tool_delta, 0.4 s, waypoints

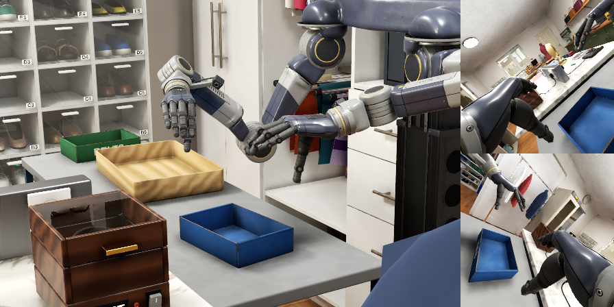R -104 405 1680, 5 87 -50, 10 -50 -86, 96, tips 15 -12 123, 21 106 124, 4 106 125, -12 106 122, -28 104 102. L 78 403 1467, -56 82 -12, 80 57 16, 96, tips 15 12 123, 21 -106 124, 4 -106 125, -13 -107 122, -27 -101 104. Base. Camera 1466, -1 25 97, 100 2 0

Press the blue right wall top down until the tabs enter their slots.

done
